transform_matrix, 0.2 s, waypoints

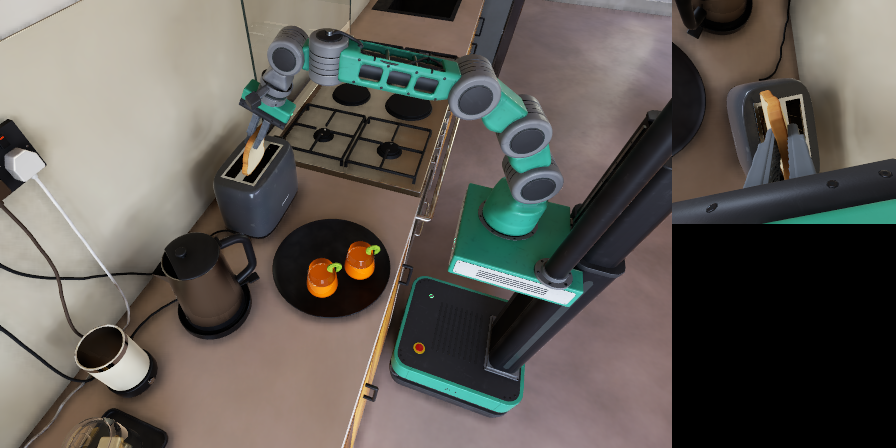R 724 185 318, 44 8 -90, 90 7 44, 11. Camera 268 821 913, 22 -59 -77, -94 -35 0
matrix: -0.092 0.895 0.436 0.724 0.995 0.065 0.076 0.185 0.040 0.441 -0.897 0.318; gripper: 0.011

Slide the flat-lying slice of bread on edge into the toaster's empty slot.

matrix: -0.032 0.913 0.406 0.745 0.999 0.017 0.039 0.167 0.029 0.407 -0.913 0.315
